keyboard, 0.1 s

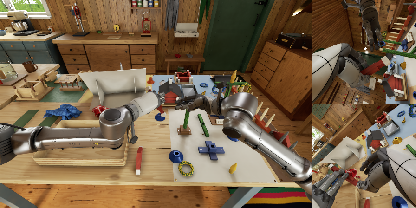R 95 372 466, -94 34 7, 19 32 93, 28, tips 15 29 134, 26 73 136, 6 73 135, -11 43 71. L -2 370 491, 16 50 85, -82 54 -16, 18, tips 16 -33 134, 26 -67 135, 7 -68 135, -11 -47 60. Base. Head 0 38. Camera 645, 0 62 79, 100 0 0

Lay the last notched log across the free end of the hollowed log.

R> a9 r1 w4 k2 e2 j1 z2 L> x15
